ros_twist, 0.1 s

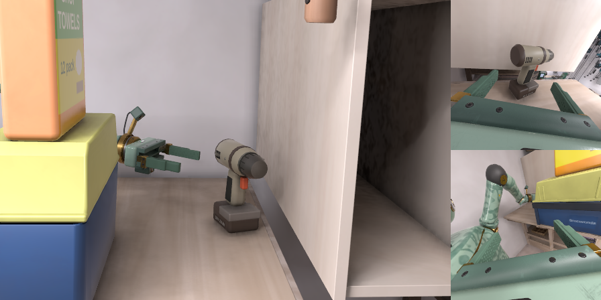R 273 -72 198, 7 99 -11, 100 -7 -1, 110. L 461 537 131, 91 39 -9, 40 -92 0, 110. Camera 1240 -251 401, -63 75 -22, 76 65 3

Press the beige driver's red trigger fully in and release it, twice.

finished: true
